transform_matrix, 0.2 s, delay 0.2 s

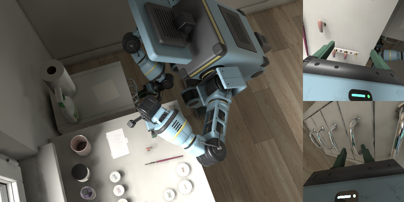R 465 7 364, 84 -4 -53, 53 0 85, 45. L 491 315 801, 0 0 -100, 0 -100 0, 110. Camera 601 707 2152, -10 -34 -94, -95 31 -1
right matrix: 0.032 0.534 0.845 0.465 0.999 -0.004 -0.036 0.007 -0.015 0.845 -0.534 0.364; gripper: 0.045
left matrix: 1.000 0.001 0.001 0.491 0.001 -1.000 0.000 0.315 0.001 0.000 -1.000 0.801; gripper: 0.110

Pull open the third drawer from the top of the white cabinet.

right matrix: 0.031 0.536 0.844 0.486 0.999 -0.004 -0.034 0.004 -0.015 0.844 -0.536 0.355
